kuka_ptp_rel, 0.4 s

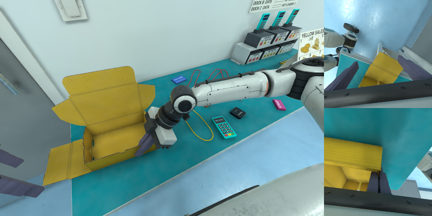R joints 82 46 -99 119 88 -46 -21, 380 -24 33, 2 57 -82, -100 -1 -3, 3. L joints 71 69 -66 119 91 -94 -4, 386 284 95, 1 -11 -99, 80 59 -6, 128. Torso joints 316. Base. Head -20 46. Camera 145 -27 486, 65 -24 -72, -34 -94 0

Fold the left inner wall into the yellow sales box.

R: PTP_REL {A1 -2.51, A2 3.34, A3 1.39, A4 0.00, A5 3.82, A6 3.52, A7 -6.28}
R: GRIP(0.0)
L: PTP_REL {A1 -3.43, A2 -0.41, A3 -1.69, A4 -0.02, A5 -3.55, A6 3.58, A7 -0.09}
